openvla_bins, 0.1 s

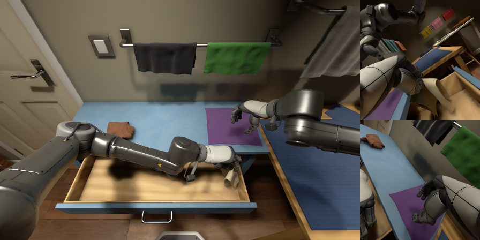R 244 22 605, -4 62 78, -50 -69 52, 47, tips 13 19 134, 25 82 135, 6 83 135, -11 83 131. L 203 187 594, 53 56 64, -85 38 37, 0, tips 18 -49 132, 26 -62 137, 6 -60 136, -11 -53 132. Base. Head 0 47. Camera 1412, 0 -68 -73

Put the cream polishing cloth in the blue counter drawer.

128 128 128 128 128 128 115 128 128 128 128 128 128 128 128 128 128 128 128 126 130 130 128 128 128 0 128 128 128 128 128 128 128 128 128 128 128 128 128 128 128 128 128
